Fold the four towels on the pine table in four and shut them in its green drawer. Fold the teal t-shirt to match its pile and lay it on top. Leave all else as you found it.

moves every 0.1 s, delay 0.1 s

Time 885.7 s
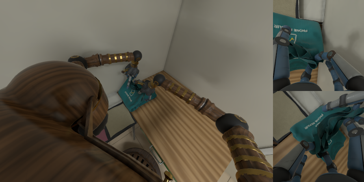C550 R510666385462586534578511562002t500491678i615500677m501513679r420500679e608608285 L481661428473595514405471508000t500495666i622500674m500480685r447500679e406583373 E540550

R505504502500500502500 L506505503500500501500t500497497
R502502500 L503502501t500497498
hold
R500499498 Lt500498499
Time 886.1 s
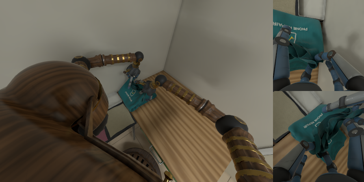C550 R511667386460585533578512562002t500491678i615500677m501513679r420500679e609609284 L482663429472595514405470508000t500495666i622500674m500480685r447500679e408584375 E540550

hold
hold
Lt500497497
R501499499 L501499499t500498498
R501499499
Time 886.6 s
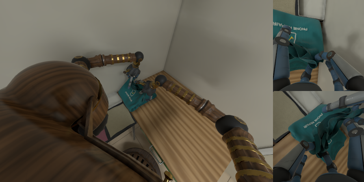C550 R511667386460585534578512562002t500491678i615500677m501513679r420500679e609609284 L483663429472595514405471508000t500495666i622500674m500480685r447500679e408584375 E540550

Lt500497497
hold
hold
R502501500499500500500 L503501500t500496497
R505503501 L506503502499500501500
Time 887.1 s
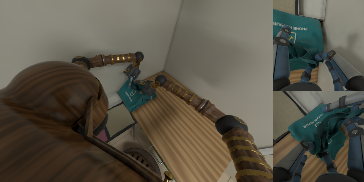C550 R511668386460586533578512562002t500491678i615500677m501513679r420500679e609609284 L483663430472595514405471508000t500495666i622500674m500480685r447500679e409584375 E540550

R508505503499500501500 L508507504t500496496
R510507505 L510509506499500501500t500496497
R510508505499500502500 L511510506499500502500t500497497e520503508
R509508505 L511509506t500497498e520502508
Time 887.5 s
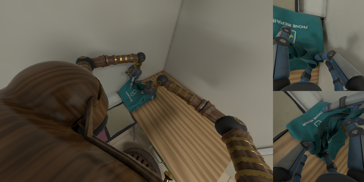C550 R515671388459585532577515562002t500491678i615500677m501513679r420500679e608611283 L487668432470595512405469509000t500495666i622500674m500480685r447500679e416586378 E540550

R510509505499500502500 L511509506500500501500
R509508504 L511510505500500501500t500498499
R509508505500500501500e497501501 L512510506499501502500
R510508505499500501500e497500502 L511509506
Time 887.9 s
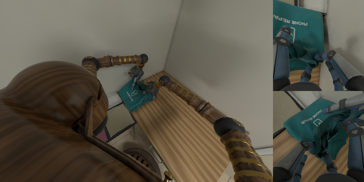C550 R519675391457585530577517562002t500491678i615500677m501513679r420500679e608612282 L492672436467594510406467510000t500495666i622500674m499480685r447500679e424588380 E540550

R510508505499500502500e496502502 L511509506500500501500t500497497
R510508505 L511510506500500501500
R510508505499500501500 L511509506499500502500
R510508505499500502500 L511510505499500502500
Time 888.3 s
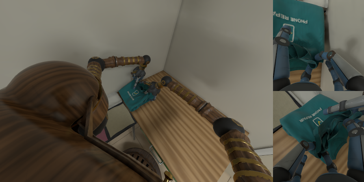C550 R523679394455584529576520561002t500491678i615500677m501513679r420500679e607613282 L497677439465593509407465510000t500496666i622500674m499480685r447500679e432590382 E540550

R510508505499501502500 L511510505500500502500
R510509504499501502500 L511510506500500502500
R510509504499500502500 L511509506499500502500t500496497
R510509505 L511509506
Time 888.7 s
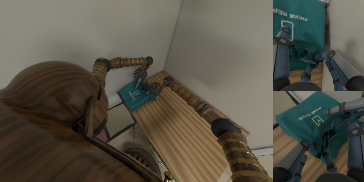C550 R528684397452583527576524561002t500491678i615500677m501513679r420500679e605615282 L501682442462592507408462511000t500495666i622500674m499480685r447500679e441592383 E540550

R510509505499500501500 L511510506500501501500
R510509505499500502500 L511510505499501502500
R510509505499500502500 L511510505499500502500
R511509505499501502500 L511510506499500502500t500497498
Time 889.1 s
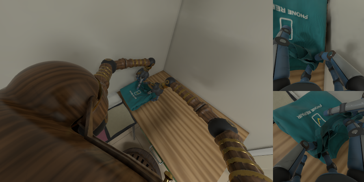C550 R532688400450582526575527560002t500491678i615500677m501513679r420500679e602617283 L506687445460591505409460512000t500495666i622500674m499480685r447500679e451595384 E540550

R510509505498501502500 L511509506
R510508505498501502500 L512508506500500502500t500498499e533502500
R510507505498501502500 L511508506499500503500
R511508505498502503500 L512508506499501503500
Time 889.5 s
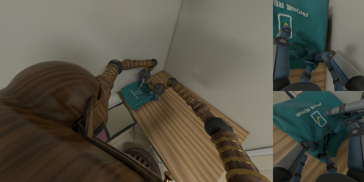C550 R536693402447581524575532558002t500491678i615500677m501513679r420500679e599617285 L511692449457590503411457513000t500495667i622500674m499480685r447500679e463596384 E540550

R509506504498502502500 L510507504499501502500t500498497
R507503502498501501500 L507504502t500498498
R503500500
L500499499501500500500t500497497
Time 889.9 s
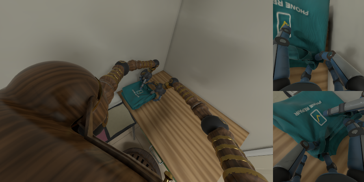C550 R539695404445581522575536556002t500491678i615500677m501513679r420500679e595617287 L514695450455589502412455514000t500496666i622500674m499480685r447500679e471598382 E540550

R500499498
hold
Lt500496497
Lt500496496
L500498498
Lt500496497
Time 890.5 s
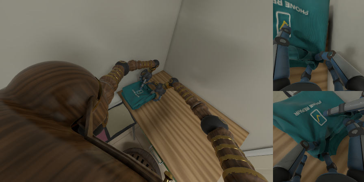C550 R539695404445581522575535556002t500491678i615500677m501513679r420500679e595617287 L514695450455589502412455513000t500495665i622500674m499480685r447500679e471598382 E540550

R500498498500500501500
Lt500497498
Lt500497498
Lt500498499
Lt500498500
Lt500498499
Lt500497497
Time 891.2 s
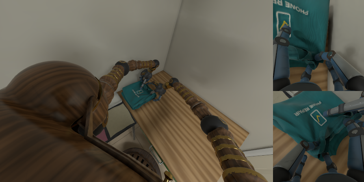C550 R539695404445580522575536556002t500491678i615500677m501513679r420500679e595617287 L514695450455589502412455513000t500495666i622500674m499480685r447500679e471598383 E540550

Lt500499498
R501499498 L500499498499500501500t500498498
R501500498499501501500 L500500498t500497497
R501501499498501502500 L501500498499500502500
R501502499497501503500 L501500499499500503500
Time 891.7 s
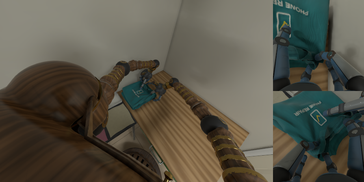C550 R539695404444580522575538555002t500491678i615500677m501513679r420500679e594617287 L514695450454589501412454514000t500495665i622500674m499480685r447500679e474598382 E540550

R502502499497501503500 L501501498498500503500t500496497
R502502499497501503500 L501502498498500503500
R501501499498501503500 L500501498499500503500
R500500498499501502500 L500499498499500502500
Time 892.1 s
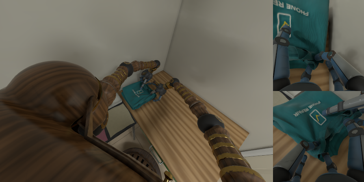C550 R540697405440578519573544552002t500491678i615500677m501513679r420500679e590616290 L514696450450587498414451515000t500495665i622500674m499480685r447500679e481599380 E540550

hold
Lt500497498
R500499498500500500500
L500499498t500498499
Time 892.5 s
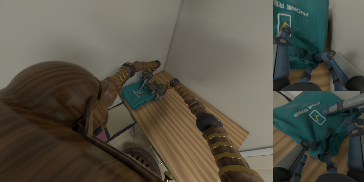C550 R540697405439577519573545551002t500491678i615500677m501513679r420500679e590616290 L514696450449586497415450516000t500495665i622500674m499480685r447500679e482599380 E540550

R500498498 Lt500499500
Lt500498499
Lt500498498
L499498497
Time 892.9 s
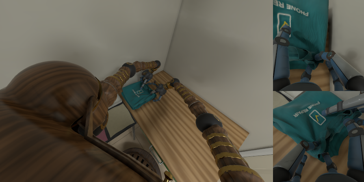C550 R540697405439577518573545551002t500491678i615500677m501513679r420500679e589616290 L514697450449586497415450516000t500495666i622500674m499480685r447500679e483599380 E540550

R500498497 L498498497
hold
Lt500497497
hold
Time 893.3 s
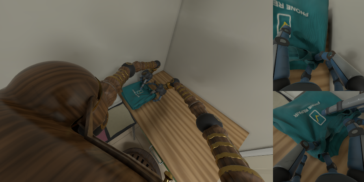C550 R540697405439577519573545551002t500491678i615500677m501513679r420500679e590616290 L514696450449586497415450516000t500495665i622500674m499480685r447500679e482599380 E540550

L500498497
Rt500494500m499505500 Lt500496497
hold
Rt500494500
Rt500493500m499505500 Lt500497497
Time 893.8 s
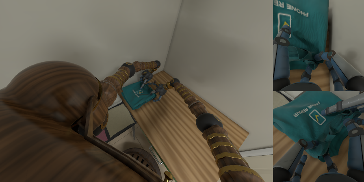C550 R540697405439577518573545551012t500486678i615500677m500517679r420500679e590616290 L514696450449586497415450516000t500495665i622500674m499480685r447500679e482599380 E540550

Rt500493500m500505500 Lt500497498
Rt500493500m500505500
Rt500493500m500505500 Lt500498499
Rt500493500m500505500
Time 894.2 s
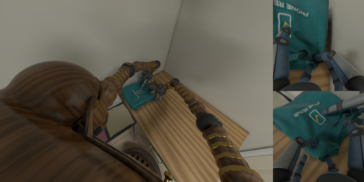C550 R540697405439577518573545551025t500477678i615500677m500522678r420500679e590616290 L514696450449586497415450516000t500495666i622500674m499480685r447500679e482599380 E540550

Rt500493500m500505500
Rt500491501m500505500 Lt500497497
Rt500490501m500505500 Lt500498498
Rm500505500
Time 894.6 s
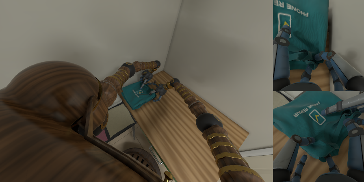C550 R540697405439577518573545551042t500467679i615500677m500528678r420500679e590616290 L514696450449586497415450516000t500495666i622500674m499480685r447500679e482599380 E540550

Rm500505499 Lt500497497
Rm500505499
Rm500505499
Rm500506501 Lt500507503m501495500
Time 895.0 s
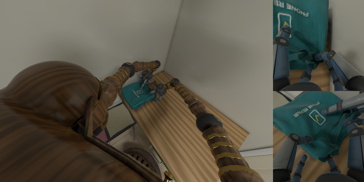C550 R540697405439577518573545551051t500463679i615500677m500534677r420500679e590616290 L514696450449586497415450516000t500495665i622500674m499480685r447500679e482599380 E540550

Rm500507501
Rm500508501 Lt500507503
Rm500507501 Lt500508503m500495501
Rm500505501 Lt500508502m500495500
